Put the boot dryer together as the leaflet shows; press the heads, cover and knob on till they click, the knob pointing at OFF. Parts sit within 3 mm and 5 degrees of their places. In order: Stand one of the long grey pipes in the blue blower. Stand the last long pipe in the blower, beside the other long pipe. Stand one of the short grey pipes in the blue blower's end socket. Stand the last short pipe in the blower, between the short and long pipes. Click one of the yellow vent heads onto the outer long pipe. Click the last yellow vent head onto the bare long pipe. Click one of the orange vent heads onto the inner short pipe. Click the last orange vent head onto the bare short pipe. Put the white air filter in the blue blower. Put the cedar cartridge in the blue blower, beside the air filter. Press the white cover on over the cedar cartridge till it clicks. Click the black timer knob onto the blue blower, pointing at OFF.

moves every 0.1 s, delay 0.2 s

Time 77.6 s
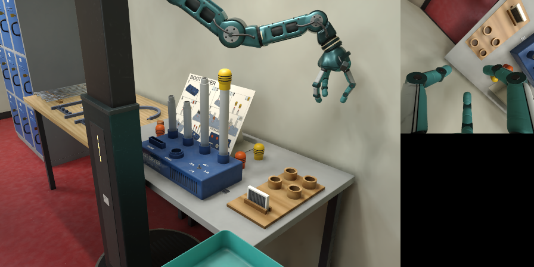C523 R606588531499600500415499552070t500456653i538522652m463521653e527539554

R499500498500501500500
hold
hold
R501500502
hold
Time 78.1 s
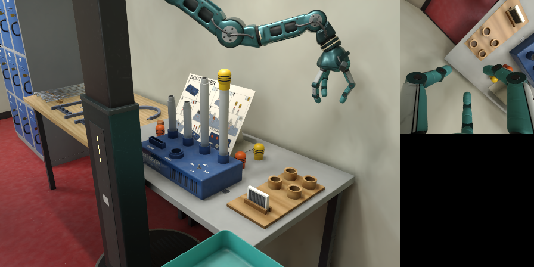C523 R605588529499600500415499553070t500456653i538522652m463521653e527539554

hold
hold
hold
R497507508
R492515515
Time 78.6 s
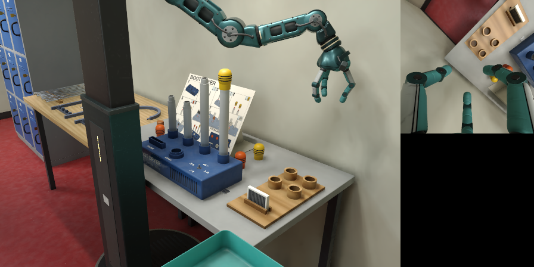C523 R605588529499600500415499553070t500456653i538522652m463521653e527539554

R487523522500500501500
R484528527
R481533533499499501500
R479536536499499502500
R477538538498497503500
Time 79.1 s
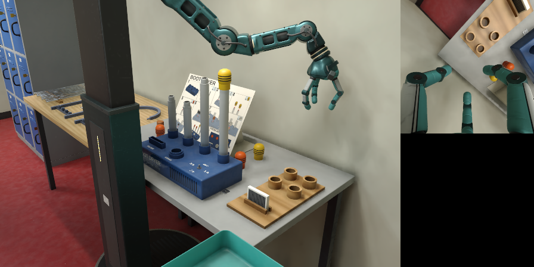C523 R599599540499600500415499553070t500456653i538522652m463521653e522547559

R476537538497495503500
R475537537496493504500
R473537536495491505500
R471537534495489504500
R468537532496487502500
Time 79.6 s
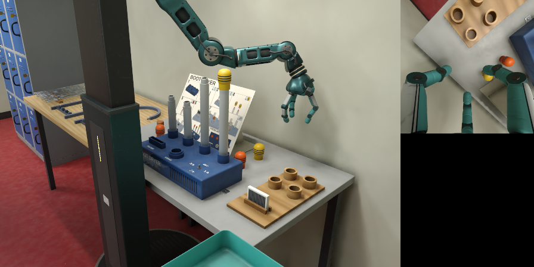C523 R585621562492599493410496544070t500456653i538522652m463521653e508559572

R465537527500488498500
R463536522504490496500
R465531517507492496500
R470526513508494496500
R478520508507496497500
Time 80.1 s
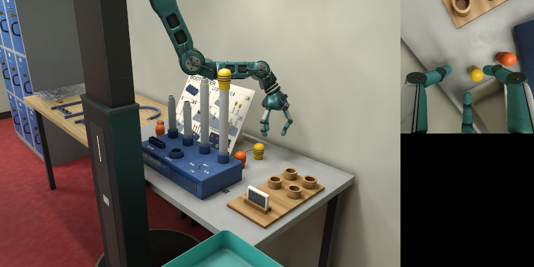C523 R567640575496600493403498525070t500456653i538522652m463521653e488569574

R485514505505497498500
R492508503
hold
hold
hold
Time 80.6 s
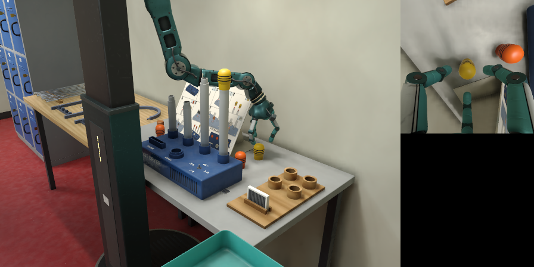C523 R560646578500600500402500520070t500456653i538522652m463521653e480571573

R499509500t500506500i496498501m505497500
R499518501
R498523501t500506500i496498500m505497500
R499523500500500499500t500506500i495497500m505497500
R500520500t500506500i495497500m505497500
R500514500t500506500i495497500m505497500
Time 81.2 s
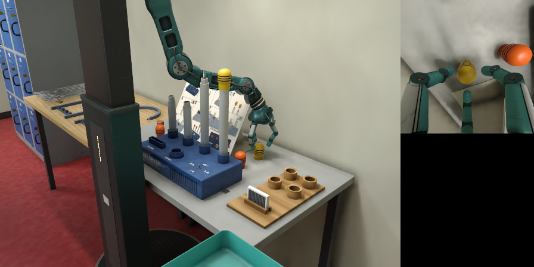C523 R559654579499600500402499520059t500463653i534520653m468519653e482570573

R500507500t500506500i495497500m505497500
Rt500506500i495497500m505497500
Rt500506500i495497500m505497500
Rt500503500i495497500m505497500
Rt500515494i482489492m518490492
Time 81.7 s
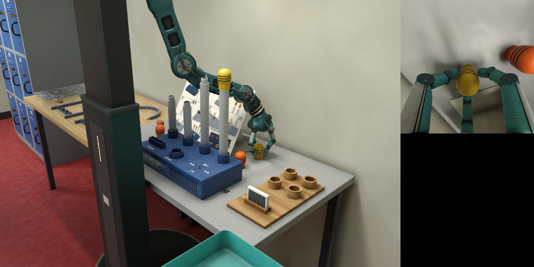C523 R559659579500600500402500521042t500472653i527515653m475514653e484570574

Rt500528485i466480478m534480477
Rt500538475i456474463m544475462
Rt500537476m543475463
R500498500t500536477i457475465m542476464
R500490500500502501500
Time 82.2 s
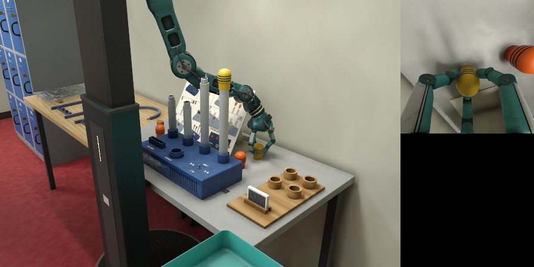C523 R559659579500600500402500521036t500475652i524514652m477513652e484570574

R500480499501505501500
R500472497503513502500
R498466493505520503500
R495457490505525503500
R489449488504526502500
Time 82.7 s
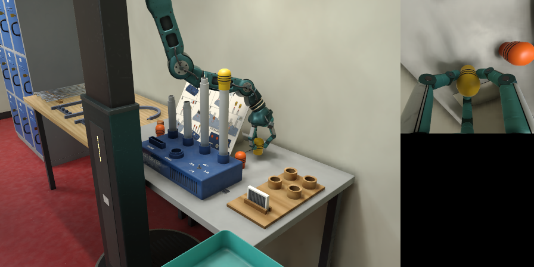C523 R559652578499600502404498530036t500476652i524514652m477513652e482570573

R482445490503522500500
R476446497503514499500
R472450509500504500500
R470455521497494501500
R469461533496484501500
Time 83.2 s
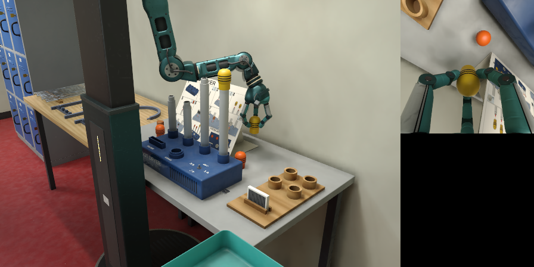C523 R552625574501599511423494564036t500476652i524514652m477513652e473572572

R469465541495478501500
R471469547496475501500
R472471550497473501500
R472473552498471501500
R473475553499471501500
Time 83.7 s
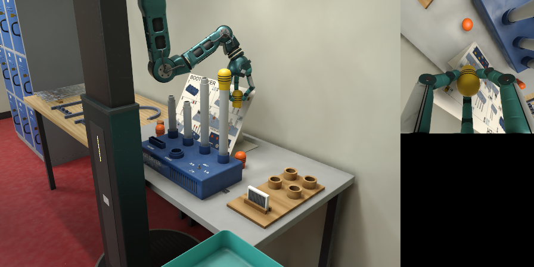C523 R534603594499600503407498537036t500476652i524514652m477513652e465573573

R474476554500471501500
R474476554500471500500
R473476554500472500500
R473477555501473500500
R473477555501474500500
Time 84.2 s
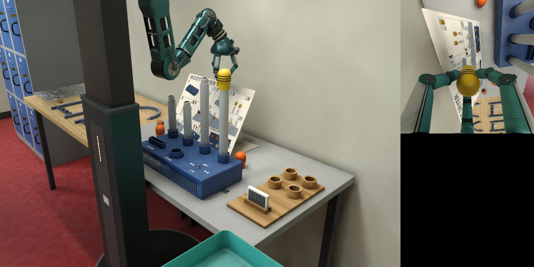C523 R520589621498600500401498486036t500476652i524514652m477513652e470572582

R474477553501475499500
R476479548501478499500
R479482541500481500500
R484486531500486500500
R489490522500491500500
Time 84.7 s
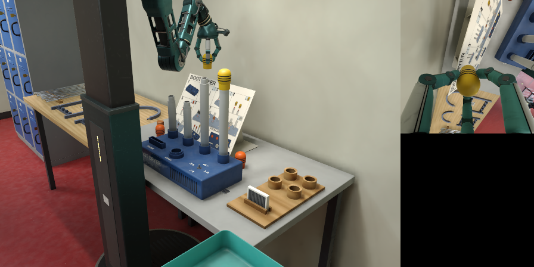C523 R506577648500600500417500445036t500476652i524514652m477513652e473567599

R494494511501495500500
hold
hold
hold
hold
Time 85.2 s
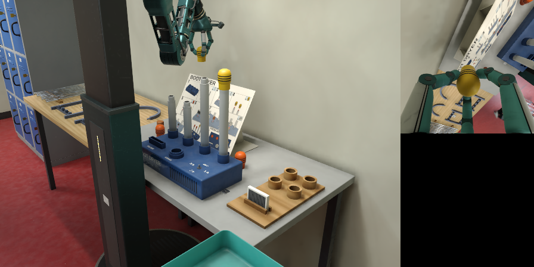C523 R502574656500600500424500435036t500476652i524514652m477513652e473565604

B494500494
B484500483
B472501474
B461501467
B451501460
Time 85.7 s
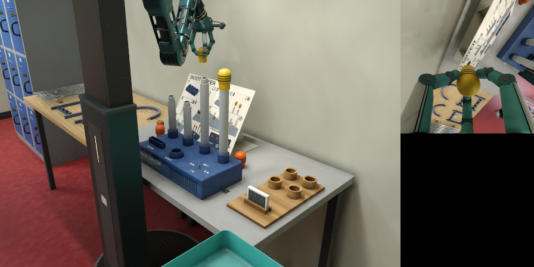C523 R504574653500600500422500438036t500476652i524514652m477513652e473565601

R497498497 B444502450
B439502442
B436502438
B435503435
B435503433
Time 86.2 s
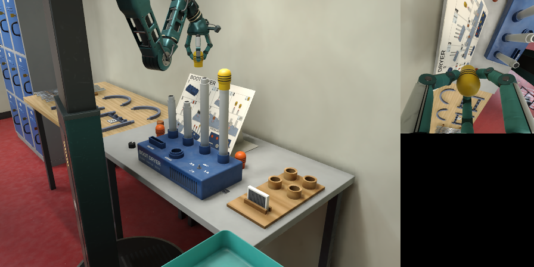C523 R496574622500600500411500455036t500476652i524514652m477513652e453565576

B438503437
B443502442
B450502448
B459501456
B469501467
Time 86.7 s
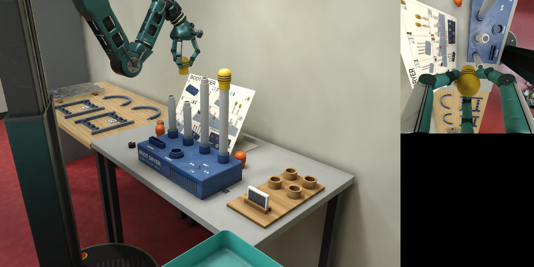C523 R481573591500600500403500477036t500476652i524514652m477513652e430565557

B480500479
R503501501 B491500490
R502501502
hold
hold
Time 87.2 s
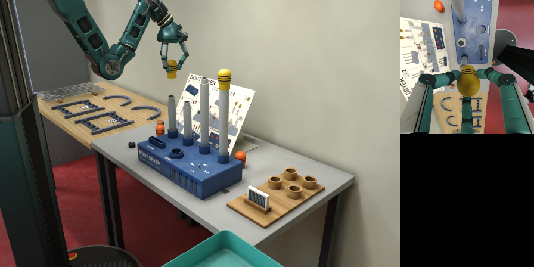C523 R473573581501600500401501485036t500476652i524514652m477513652e421565552

hold
hold
hold
hold
Rt500535478i456476465m543477465
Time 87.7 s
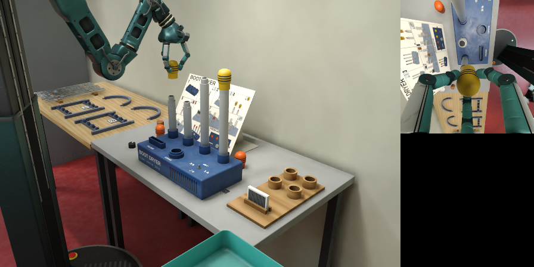C523 R474574581500600500401500486036t500476652i524514652m477513652e422565552

hold
R501499499
R506495493500503500500
R514491486500506500500
R525485478500509500500
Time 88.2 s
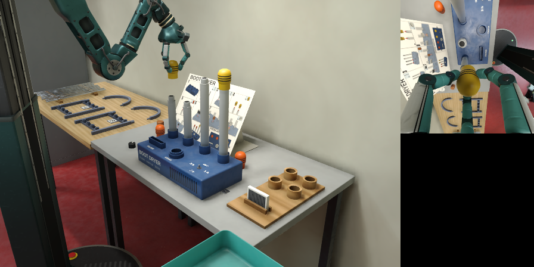C523 R475573581500600500401500486036t500475652i524514652m477513652e423565552

R533481472500511500500
R538478467500513499500
R539479464500514499500
R536485465500512499500
R531494469500510500500
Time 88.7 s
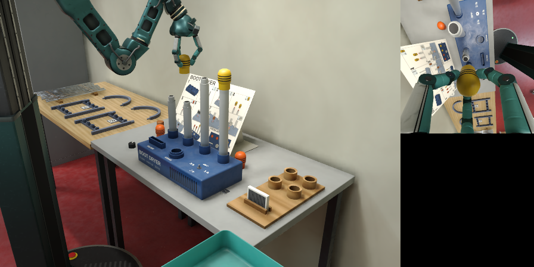C523 R491564567501600500400501506036t500475652i524514652m477513652e438558550

R523502477499507500500
R516506485499505500500
R509505493
R503502498i456476465m543477465
Ri456476464m543477464
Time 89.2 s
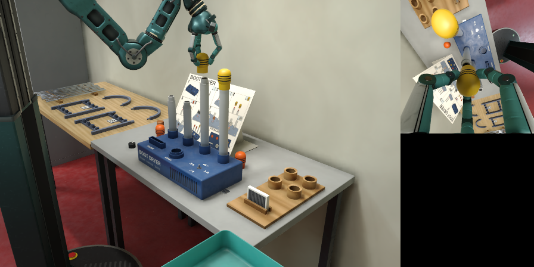C523 R503563554500600500402500520036t500475652i524514652m477513652e444555546

Ri456476464m543477464
Ri456476465m543477465
Ri456476465m543477465
R500501500i456476465m543477465
R500503500i456476464m543477464
R499505501501500500500i456476464m543477464
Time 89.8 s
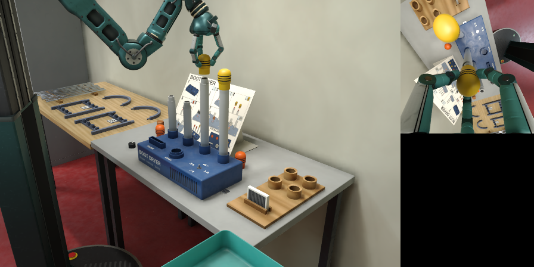C523 R504563554500600500402500520036t500475652i524514652m477513652e444555545

R499507501i456476465m543477465
R500509500i456476465m543477465
R500510499i456476465m543477465
R500510500i456476464m543477464
R500511500i456476464m543477464
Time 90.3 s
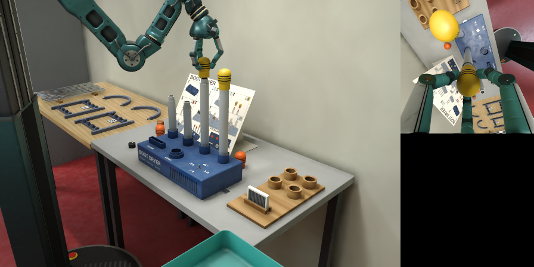C523 R504567554500600501402500520036t500475652i524514652m477513652e442557544

R500512500i456476465m543477465
R499514500i456476465m543477465
R500515500i456476465m543477465
R500519500t500535479i456476465m543477465
R500522501t500536478i457475466
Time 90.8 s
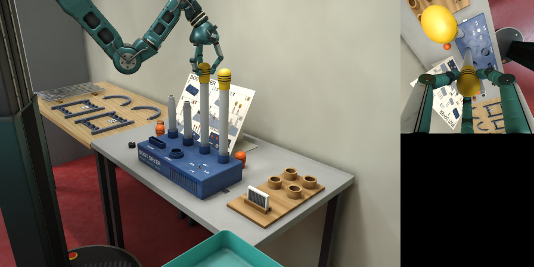C523 R504571554502600501402501521036t500475651i524514652m477513652e439558544

R500520501
R499519500
R500515500
R500510500
R500506500
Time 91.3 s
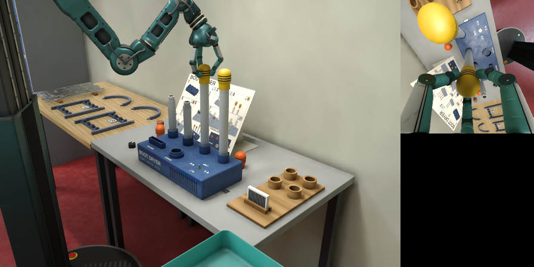C523 R504572554503600501402503521036t500475651i524514651m478513651e439559544

R500503500
R499503500
hold
hold
hold
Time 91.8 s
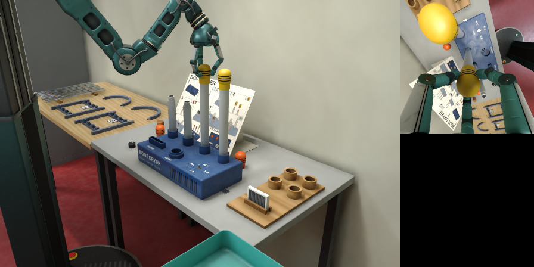C523 R504572554501600501402501521036t500475651i524514651m478513651e439559544

R500502500t500530484i464479476m536479475
Rt500512495i484491493m515491493
Rt500499500i500500501m500500501
Rt500499500m499500500
R500502500t500499500i501500500m499500500
Rt500499499i501501499m499501499
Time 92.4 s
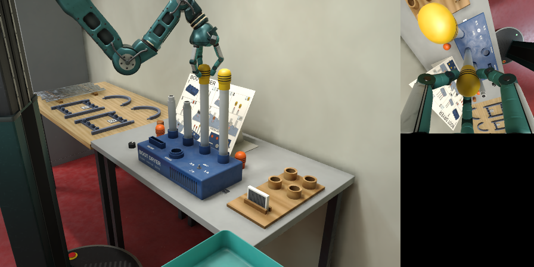C523 R504572554501600501402501520039t500473652i526515652m476514652e439559544

Rt500495500i504502499m496502500
R500500500t500487500i510506500m490506500
R500490500t500485501i511507501m488507501
R499480500t500490501i507504501
R499473501500499499500i503502500
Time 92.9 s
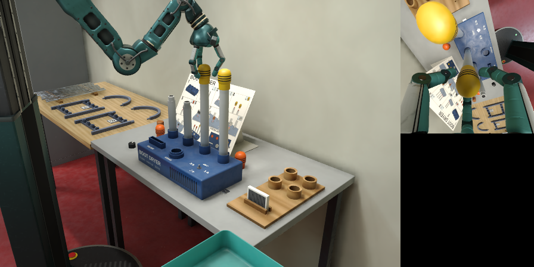C523 R504571554500600501402500520061t500461652i534520652m467519652e440558544

R498472504500496498500
R494477511499493497500
R488485518500490496500
R482494524501489497500
R478501526501489498500
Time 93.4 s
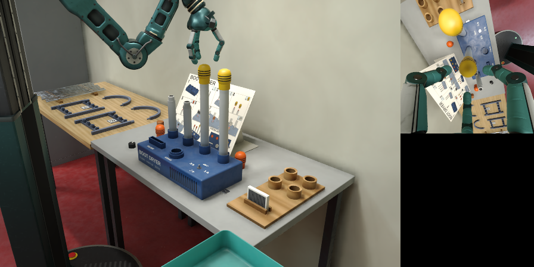C523 R501559558505600501401505511070t500457653i537522652m462522653e443555547

R474511522500491500500
R470520517500494503500
R464528513499496504500
R459534509499497504500
R457536506499496503500
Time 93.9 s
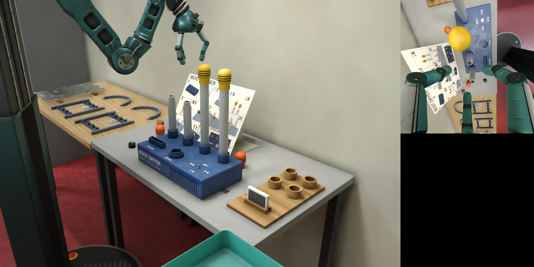C523 R486566569504600501400504497070t500457653i537522652m462522653e431562550

R457535505500496502500
R461531504500496501500
R467527503499496501500
R475521502499496501500
R482515501500497502500
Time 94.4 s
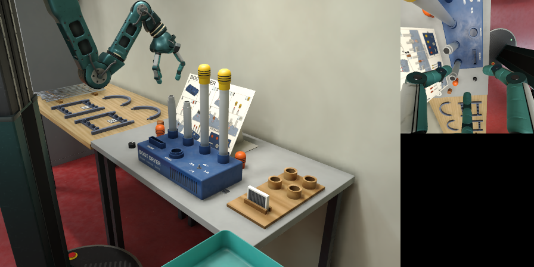C523 R466582572501600500401501490070t500457653i537522652m462522653e412570543

R491508500500498501500
R497503500
hold
hold
B502500502
R500500500 B509500510
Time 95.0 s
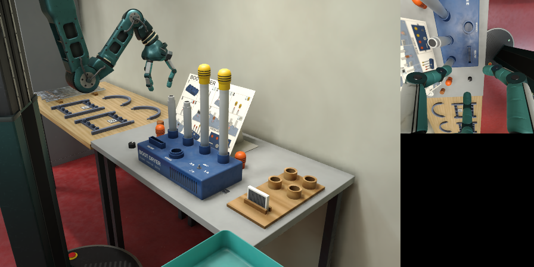C523 R460588572500600499401500486070t500457653i537522652m462522653e403572538

B521500522
B533501535
R505502502 B543502546
B552503555
B559503561
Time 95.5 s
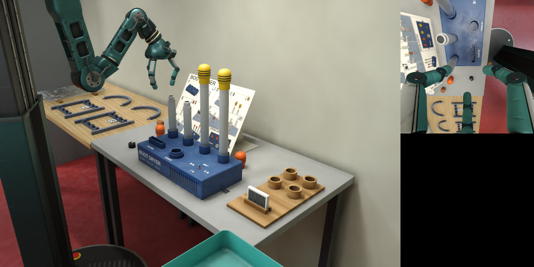C523 R465587579500600499402500479070t500457653i537522652m462522653e415572543

B563504565
B566504568
R499500501 B566504568
B564504566
B560504563
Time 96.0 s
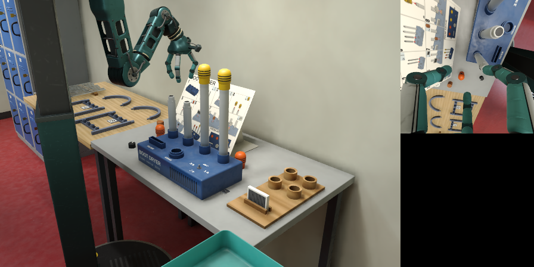C523 R484588608500600499410500456070t500457653i537522652m462522653e443572560

B555503556
B547503547
R498499499 B537502538
B526501526
B514501513
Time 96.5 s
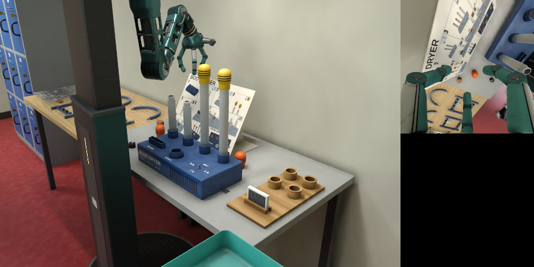C523 R493588636500600499422499438070t500457653i537522652m462522653e462572579

R498499497
hold
hold
hold
hold
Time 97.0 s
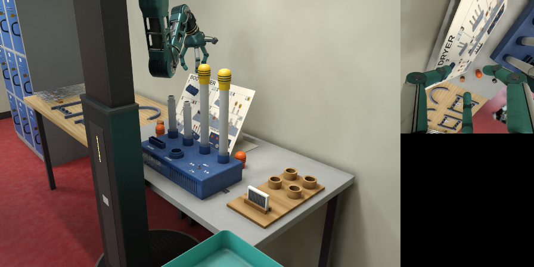C523 R494588640500600499424500435070t500457653i537522652m462522653e464572582

hold
R501500500
hold
hold
hold
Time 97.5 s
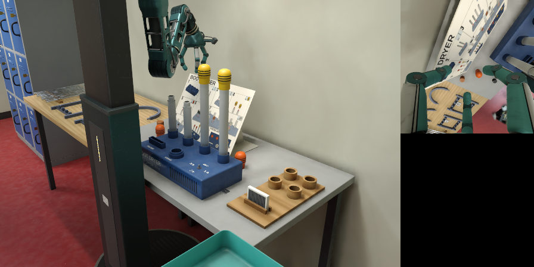C523 R495588641500600499424499435070t500457653i537522652m462522653e464572582

R505504492500506500500 B500500500
R510509484500512501500
R515514474500518502500
R519516467500523501500
R521519462499527501500
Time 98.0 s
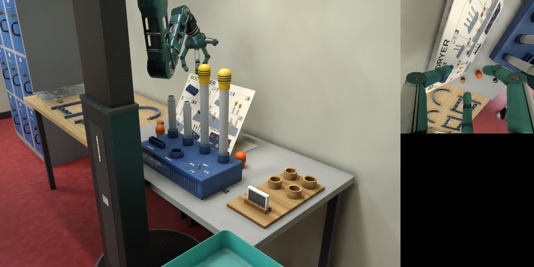C523 R497590636499600499417499444070t500457653i537522652m462522653e463573577

R522520461499529501500
R522521461499529500500
R522521461498529500500
R522521461498530500500
R521520461498530499500
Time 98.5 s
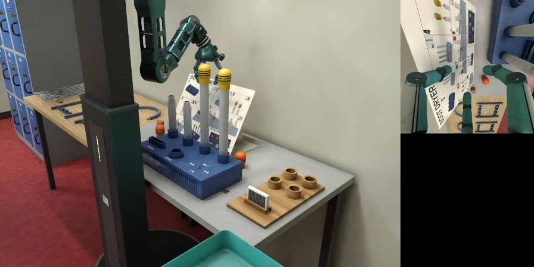C523 R507600618496600500401497487070t500457653i537522652m462522653e459573568

R520520461498530499500
R520521462498530500500
R520521463498530500500
R521522463498529500500
R521523464498529500500
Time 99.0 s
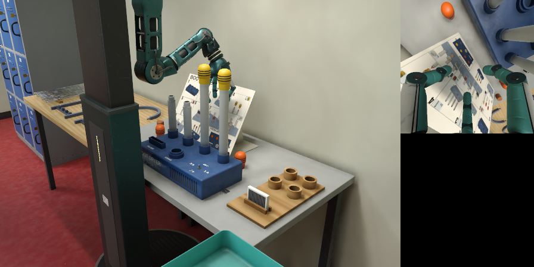C523 R519612594495600500412496547070t500457653i537522652m462522653e455573567

R520523464498530500500
R519525465498530500500
R519527467498530500500
R519531470497529500500
R518535472497529499500
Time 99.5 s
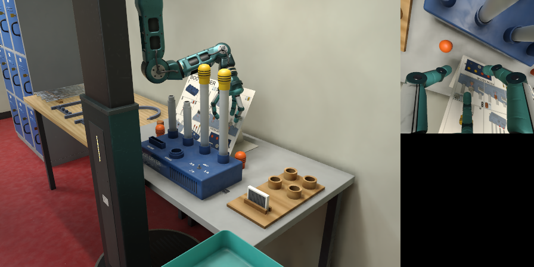C523 R529624577494600500445497584070t500457653i537522652m462522653e460573570

R515535476498526497500
R512532481499522496500
R508525486499517496500
R505518490500512496500
R502509494500506498500
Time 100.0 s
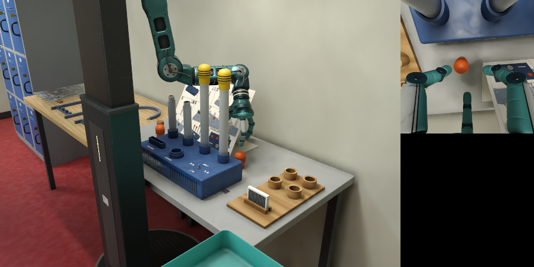C523 R538643562497600500495500600070t500457653i537522652m462522653e475572572

hold
R500500500
hold
hold
hold
R500509500t500505500i496498500m505497500
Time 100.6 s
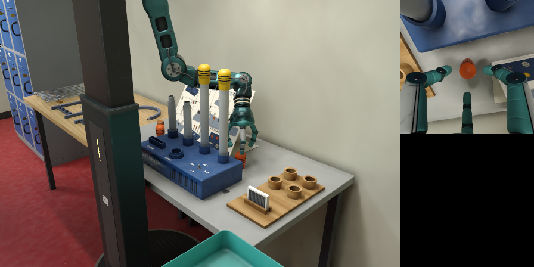C523 R539646560500600500503500600070t500457653i537522652m462522653e476572572

R500518501
R500523501t500506500i496498500m505497500
R500523500500500499500t500506500i496498500m505497500
R500520500t500506500i496498500m505497500
R500514500t500506500i496498500m505497500
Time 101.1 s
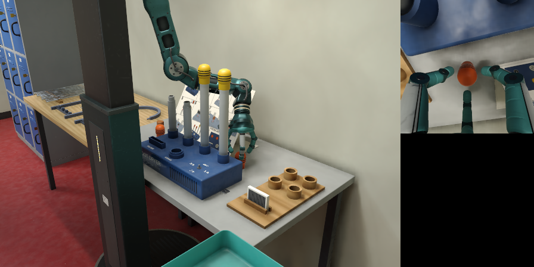C523 R539655560500600500503500600058t500464653i533519652m468518653e479571572

R499507500t500506500i496498500m505497500
Rt500506500i496498500m505497500
Rt500506500i496498500m505497500
Rt500506500i496498500m505497500
Rt500501499i496498500m501499499
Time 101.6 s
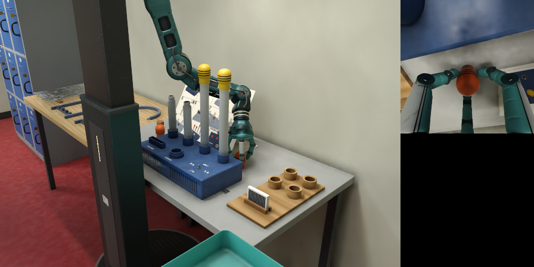C523 R538659560501600500503500600042t500473653i527516652m475514653e481571572

Rt500515494i483490493m519489491
Rt500528485i467481480m535480477
Rt500531482i464479475m537478473
R501498500t500527486i468481480m533481478
R501488501499499500500
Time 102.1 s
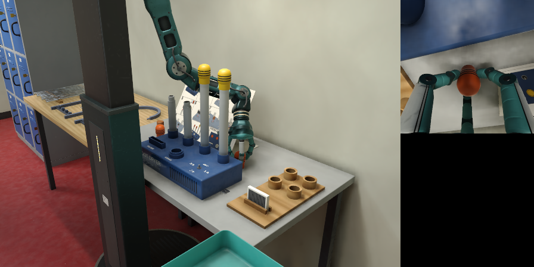C523 R538659560501600500503500600036t500476652i525514652m477513652e481571572

R501476502498498501500
R502464507497493501500
R505454512498488501500t500528485i466481478m535480476
R507447517501482501500t500531482i462478474m538478472
R510444521503477501500t500535479i459477469m542476467
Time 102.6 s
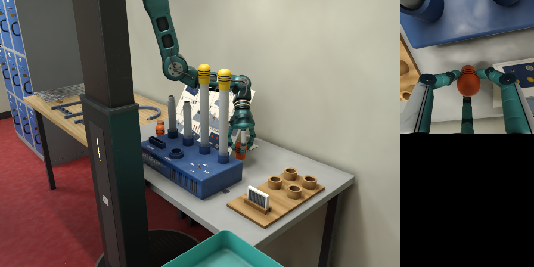C523 R540644563500600497493503600036t500476652i525514652m477513652e475572572

R510445522504473501500t500536477i458476467m543475464
R511447523504470501500
R511450523503470501500i458476467
R511453523502470500500
R511456523502470500500
